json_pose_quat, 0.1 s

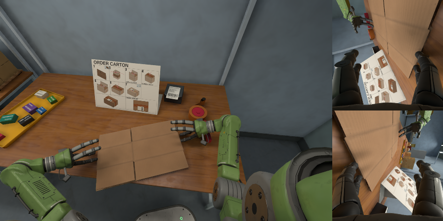R 477 -144 82, 20 91 -37, -1 38 93, 126, tips 18 -75 146, 18 74 147, -18 74 147, -18 -73 146. L 445 264 84, 35 -86 -38, 8 43 -90, 126, tips 18 71 148, 18 -74 147, -18 -74 147, -18 74 146. Base. Camera 108 -14 721, 63 -11 -77, -18 -98 0
{"right": {"position": [0.477, -0.144, 0.082], "rotation": [0.088, 0.050, 0.825, 0.556], "gripper": 0.126, "thumb": [0.018, -0.075, 0.146], "index": [0.018, 0.074, 0.147], "middle": [-0.018, 0.074, 0.147], "ring": [-0.018, -0.073, 0.146]}, "left": {"position": [0.445, 0.264, 0.084], "rotation": [0.170, -0.061, 0.829, -0.529], "gripper": 0.126, "thumb": [0.018, 0.071, 0.148], "index": [0.018, -0.074, 0.147], "middle": [-0.018, -0.074, 0.147], "ring": [-0.018, 0.074, 0.146]}, "base": [0.000, 0.000, 0.000]}

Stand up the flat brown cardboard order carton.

{"right": {"position": [0.474, -0.117, 0.082], "rotation": [0.080, 0.046, 0.820, 0.565], "gripper": 0.118, "thumb": [0.018, -0.068, 0.148], "ring": [-0.018, -0.074, 0.146]}, "left": {"position": [0.416, 0.283, 0.081], "rotation": [0.199, -0.100, 0.817, -0.532], "thumb": [0.019, 0.072, 0.148]}}
